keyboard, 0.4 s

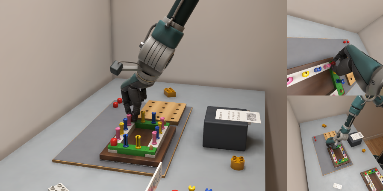R -33 387 948, 1 100 0, -50 0 86, 3, tips 16 33 124, 16 58 125, 7 45 63, -10 43 56, -22 42 51. Base. Camera 443, 0 33 95, 100 0 0

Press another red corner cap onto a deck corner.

> r4 x3 thumb -2 -21 11 index -4 19 11
